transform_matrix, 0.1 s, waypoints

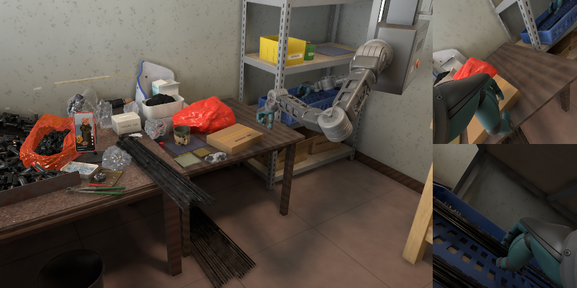R 612 -535 582, 47 -14 -87, 85 -21 49, 25, tips 15 24 125, 21 64 125, 4 64 125, -13 64 121. L 450 284 675, 0 0 -100, -86 50 0, 16, tips 17 -25 106, 17 -68 108, 6 -44 74, -10 -41 66. Base. Camera -285 1743 1410, 51 -73 -46, -81 -58 1
right matrix: 0.254 0.847 0.467 0.612 0.967 -0.213 -0.139 -0.535 -0.018 0.487 -0.873 0.582; gripper: 0.025; thumb: 0.015 0.024 0.125; index: 0.021 0.064 0.125; middle: 0.004 0.064 0.125; ring: -0.013 0.064 0.121
left matrix: -0.505 -0.863 -0.003 0.450 -0.863 0.505 -0.002 0.284 0.003 0.002 -1.000 0.675; gripper: 0.016; thumb: 0.017 -0.025 0.106; index: 0.017 -0.068 0.108; middle: 0.006 -0.044 0.074; ring: -0.010 -0.041 0.066
base: 0.000 0.000 0.000

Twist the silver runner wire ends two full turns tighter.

right matrix: 0.253 0.871 0.421 0.639 0.967 -0.221 -0.124 -0.542 -0.015 0.439 -0.899 0.553; gripper: 0.010; thumb: 0.015 0.045 0.119; index: 0.020 0.053 0.122; middle: 0.004 0.058 0.123
left matrix: -0.505 -0.863 -0.003 0.450 -0.863 0.505 -0.003 0.284 0.004 0.001 -1.000 0.676; gripper: 0.017; thumb: 0.017 -0.025 0.107; index: 0.017 -0.069 0.108; middle: 0.007 -0.044 0.073; ring: -0.010 -0.040 0.065
